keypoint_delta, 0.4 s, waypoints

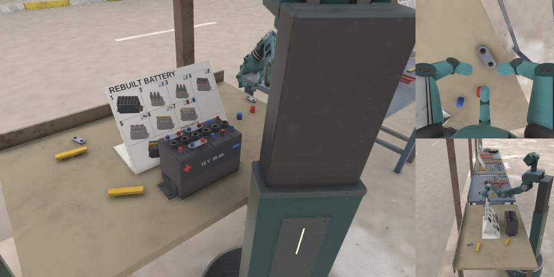R 210 597 1272, 0 100 0, 92 0 -40, 45, tips 0 -31 136, 26 15 136, -27 15 136. Base. Camera 664, 0 57 82, 100 -1 0

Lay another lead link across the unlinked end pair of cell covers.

R499571499496500503504500499t500498500i501501500m500500500 B500500500
